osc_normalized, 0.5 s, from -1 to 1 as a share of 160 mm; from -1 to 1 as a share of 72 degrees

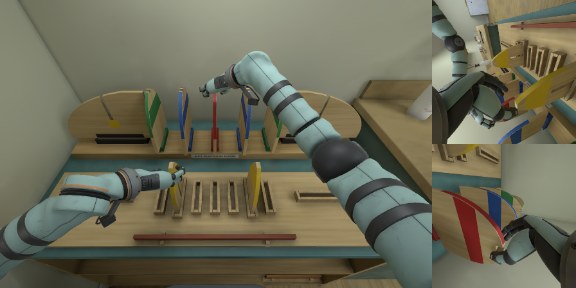R 694 7 289, 70 5 -71, -11 99 -4, 37, tips 13 15 104, 18 64 105, 3 63 105. L 412 129 230, 80 0 -60, 0 100 1, 37, tips 13 -15 104, 18 -64 105, 3 -64 105. Base. Head 0 42. Camera 122 2 650, 68 0 -73, 0 -100 0

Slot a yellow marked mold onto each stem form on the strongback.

[-0.569, -0.243, 0.018, 0.012, -0.038, -0.026, 0.10, 0.000, 0.000, 0.000, 0.000, 0.000, 0.000, 0.000, 0.000, 0.000, -0.002, -0.003, 0.001, 0.000, 0.000, 0.000, 0.09, 0.000, 0.000, 0.000, 0.000, 0.000, 0.000, 0.000, 0.000, 0.000, 0.000, 0.000, 0.000, 0.000, 0.000]
